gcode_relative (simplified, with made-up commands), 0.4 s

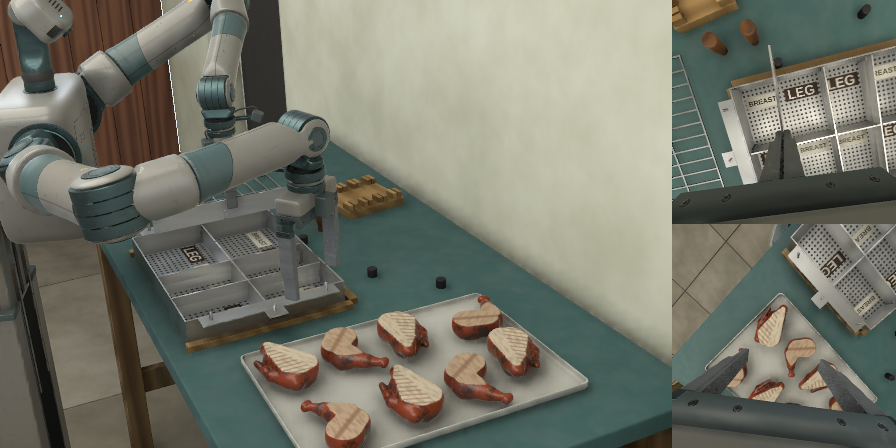R 560 -453 199, 0 0 -100, 56 83 0, 128. L 412 81 134, 4 1 -100, 23 -97 0, 2. Base. Camera 491 -1890 929, 7 91 -40, 99 -10 -5

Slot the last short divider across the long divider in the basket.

T1 G91 G1 X0.3 Y0.2 Z-0.1
T2 G91 G1 X-11.9 Y-8.6 Z-19.8 A0.2 B0.0 C2.8 S0.4
